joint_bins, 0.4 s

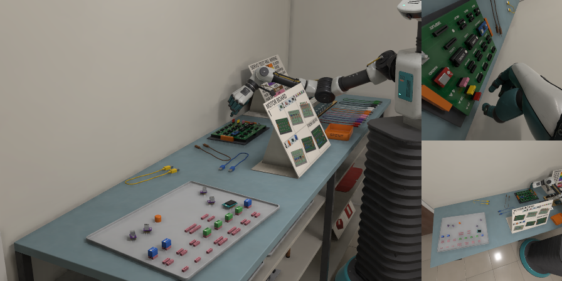R joints 41 51 65 64 -68 -75, 577 -606 71, 36 -36 -86, 72 70 0, 13, tips 14 27 124, 15 67 125, 7 43 72, -10 41 64, -21 39 59. Torso joints 280. Base. Camera 1383 1631 722, -28 -91 -31, -96 29 0

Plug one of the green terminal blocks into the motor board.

137 130 132 125 114 145 0 129 135 127 130 121 127 128 129 128 128 127 128 128 128 128 128 128 128 128
